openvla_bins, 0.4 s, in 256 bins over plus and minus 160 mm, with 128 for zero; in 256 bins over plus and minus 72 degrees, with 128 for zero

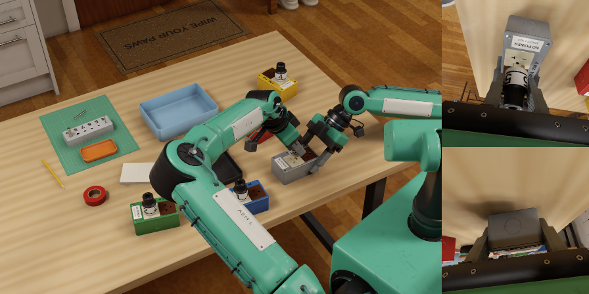R 232 35 1750, -58 77 26, 47 58 -67, 70. L 197 -1 1685, 47 48 74, -47 -57 67, 34. Base. Camera 1242, -5 -74 -67

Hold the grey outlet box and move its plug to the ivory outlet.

128 128 128 128 128 128 138 126 135 133 128 128 129 57 128 128 128
